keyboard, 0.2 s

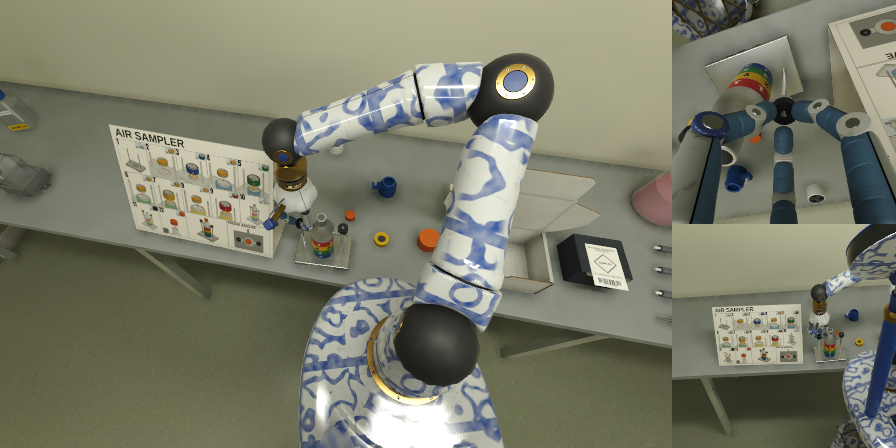R -85 615 367, 0 100 0, -55 0 84, 16, tips 0 -16 147, 14 8 147, -14 8 146. Base. Head -6 60. Camera 781, 0 87 50, 100 0 0

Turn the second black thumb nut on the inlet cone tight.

> f4 q21
